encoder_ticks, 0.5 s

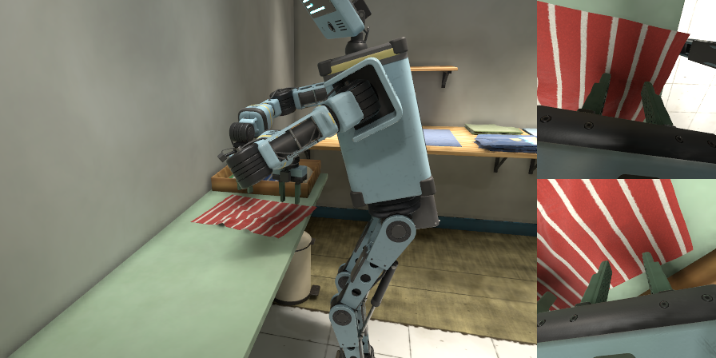R joints 95 2 -100 81 81 -78 19, 435 59 64, 0 1 -100, 88 -48 -1, 44. L joints 76 33 -94 134 59 -92 0, 255 100 50, 0 0 -100, -98 19 0, 44. Torso joints 485. Base. Camera -32 1307 548, 27 -91 -32, -96 -28 -3
3125,2071,910,2968,2974,1165,2267,44,2916,2421,975,3567,2715,998,2048,44,485,0,0,2048

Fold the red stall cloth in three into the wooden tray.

3125,2099,897,3009,2967,1176,2212,44,2965,2547,1023,3520,2793,1048,1886,44,485,0,0,2048
